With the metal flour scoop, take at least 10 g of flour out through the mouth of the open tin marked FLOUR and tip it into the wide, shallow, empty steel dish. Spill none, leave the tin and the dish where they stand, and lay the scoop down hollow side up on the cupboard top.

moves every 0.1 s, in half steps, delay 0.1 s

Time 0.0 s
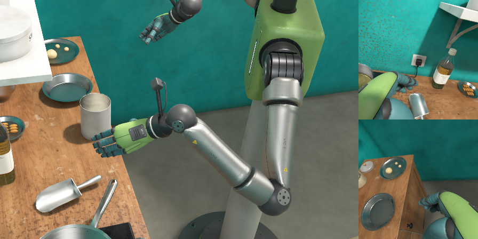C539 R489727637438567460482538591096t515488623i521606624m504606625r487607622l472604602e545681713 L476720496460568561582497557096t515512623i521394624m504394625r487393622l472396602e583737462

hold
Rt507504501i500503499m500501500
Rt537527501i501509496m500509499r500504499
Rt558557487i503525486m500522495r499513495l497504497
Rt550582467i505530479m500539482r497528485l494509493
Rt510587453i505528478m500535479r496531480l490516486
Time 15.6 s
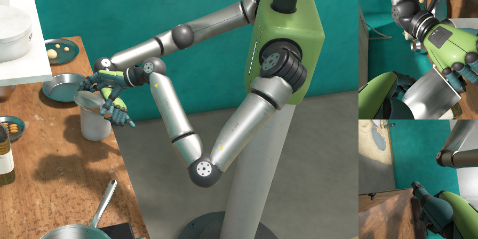C539 R465767554473572436577475441000t565596580i522547571m505544565r488545562l472549576e523728646 L455732543438563452560498420096t515508624i521392623m504400625r487401622l473404606e539737483

Rt498501500m500500498l499499499
Rt495502499i500500499m500501500r500501500l497499498
Rt494503499i500500499m500501499r500501500l497499498 L501500502r501501500
Rt494503499m500501500 L507494505i500501500
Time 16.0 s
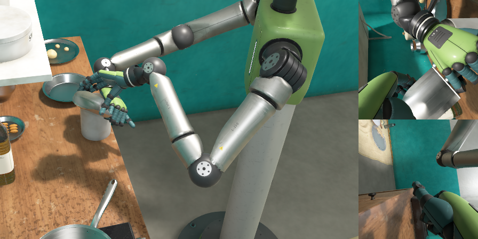C539 R465767553473572436577475441000t562597579i522547570m505543564r488544561l472548574e523728646 L455732543438563452560498420094t515506624i521394624m504400625r487400622l473403606e539737483

Rt496502499i500500498m500501498r500501498 L512488508i500502501
Rt498501500l500499499 L521478514t501501500i500503501
R500498500t502499501 L527472514498502501500t500501500i500504501
R500492500498504494500t505498501i500500498m500501498r500501498 L529468497497510500500i500504501
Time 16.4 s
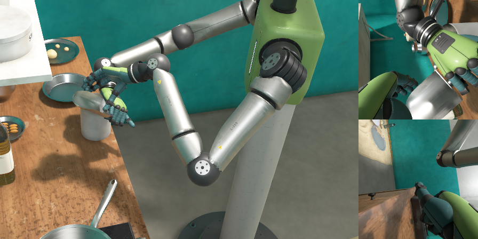C539 R465767553473572436577475441000t558599578i522546569m505542564r488543560l471547573e523728646 L458728545438562453559498419092t516505625i521396625m504401625r488401622l473403606e538737484

R499484498494508487500t506497501l500499499 L526470474496518498500i500503500
R499474498490514475500m500501498 L518476449494526499500
R499464498485520466500m500501500r500501500l500500499 L510482436494530499500
R499460498484522461500m500501500l500500498 L504486445496524501500
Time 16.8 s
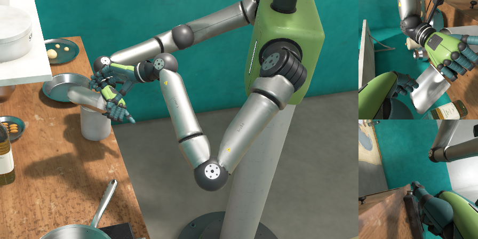C539 R465762553478572434567461437000t565595580i522545568m505542563r488543559l472546572e523729647 L463722538431561460546494411091t515506624i521401625m504401625r488401622l473403606e542731475

R499456498485524459500 L503492462498516501500
R499456498483524457500i500500497m500501497r500501498 L499496480
R499456498482524458500l500499499 L499498493500502500500
R500456500482526458500r500501498
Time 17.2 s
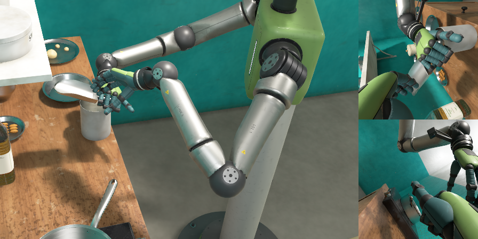C539 R465753552489568428538436433000t565595580i522545567m505542562r488543559l472546570e525732650 L463721531427560467537494407091t515506624i521400625m504401625r488401622l473403606e551724464

R499454498482526458500i501500497m500501497r500501498
R499458498483524457500l500499499
R499456498483524457500m500501497r500501498
R500456500482526458500i500500497r500501498
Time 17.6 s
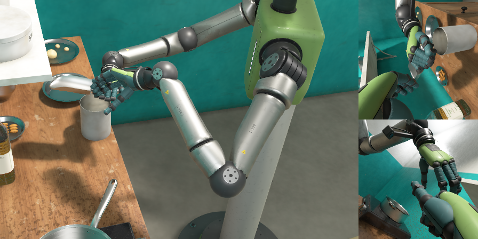C539 R465743552496561421501421439000t565595580i523544566m505541560r488542557l472545569e529736655 L463721531427560467536494407091t515506624i521400625m504401625r488401622l473403606e551724464

R502456499482526458500m500501497l500500499
R502456499483526457500r500501498
R502456499483526457500i500500497m500501497
R502456499483524460500r500501498l500500499
